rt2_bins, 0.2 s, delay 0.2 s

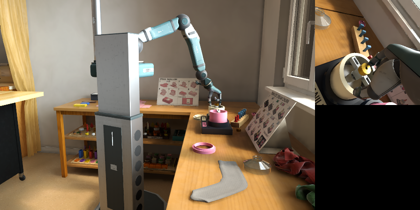R 477 -381 906, 0 0 -100, 72 -70 1, 34, tips 15 14 125, 15 83 125, 6 43 74. Base. Camera -1168 -913 1224, 84 51 -19, 52 -86 -1

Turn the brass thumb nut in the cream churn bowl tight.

0 123 135 128 128 128 129 171 128 128 128 128 127 128 128 128 128 128 128 128
